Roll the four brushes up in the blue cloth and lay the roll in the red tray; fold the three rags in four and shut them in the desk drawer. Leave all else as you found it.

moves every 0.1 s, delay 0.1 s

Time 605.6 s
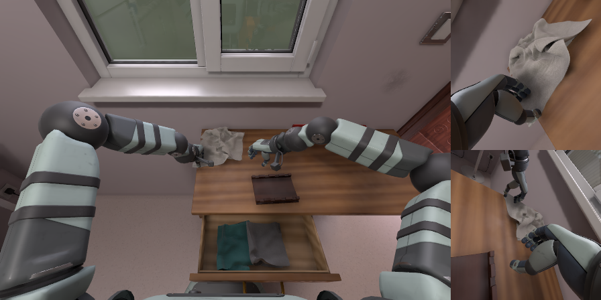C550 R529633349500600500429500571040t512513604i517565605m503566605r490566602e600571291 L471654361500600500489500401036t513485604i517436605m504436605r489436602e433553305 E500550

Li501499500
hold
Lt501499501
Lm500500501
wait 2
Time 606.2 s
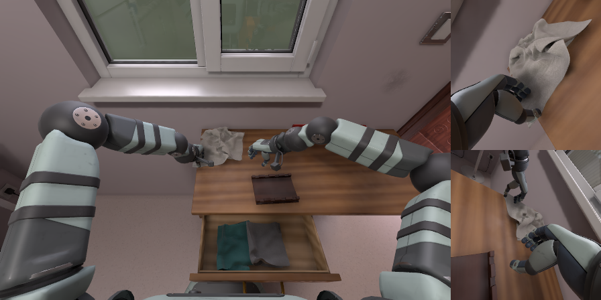C550 R529633349500600500429500571040t512513604i517565605m503566605r490566602e600571291 L471654361500600500489500401036t513485605i518436605m503436605r489436602e433553305 E500550

Lt500498500i499502500m500502500r500502500
L498503498t500494499i499503500r500505500
L498503497t501486497i499507499m500504499r500506500
Lt502481495i500510498m500506498
L499502498t502482495i500510498m500507499r500503500
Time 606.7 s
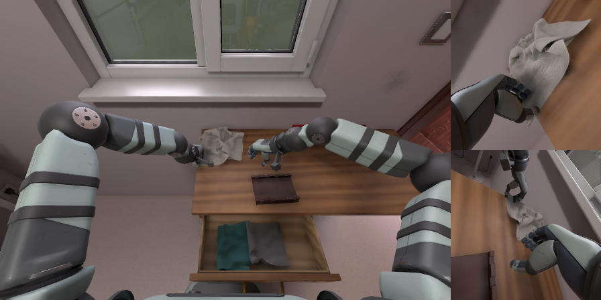C550 R529633349500600500429500571040t512513604i517565605m503566605r490566602e600571291 L471654361500600500489500401024t513476603i517441605m503439605r489441602e433553305 E500550

Li500508498m500506499r500503500
L499502497t500498500i500503500m500503500r500504500
L499502497t499504503i500500501r500504500
L499502497t499506503i500498501m500500501r500504500
